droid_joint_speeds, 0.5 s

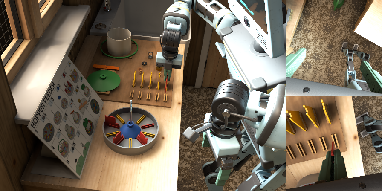R joints 133 71 -119 140 89 -79 -5, 320 -289 129, 0 1 -100, -95 30 0, 3. L joints 17 126 26 110 131 -95 31, 358 376 398, 0 0 -100, 0 -100 0, 110. Torso joints 457. Base. Camera 633 862 1082, -13 -73 -67, -99 15 4

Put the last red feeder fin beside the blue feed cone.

[-0.11, -0.95, 0.21, -0.52, 0.26, 0.16, 1.75, 1.00, 0.00, 0.00, 0.00, 0.01, 0.00, 0.01, 0.00, 0.00, 0.002, 0.000, 0.000, 0.000]
